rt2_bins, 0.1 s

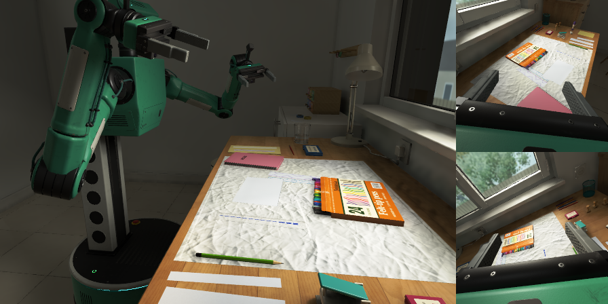R 466 -599 1138, 95 -6 -31, -13 -96 -23, 110. L 583 36 1048, 46 -81 -36, -89 -44 -15, 110. Camera 615 -1212 1102, -12 95 -27, 99 13 0

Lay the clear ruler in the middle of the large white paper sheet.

0 137 134 123 126 134 132 0 128 128 128 128 128 128 0
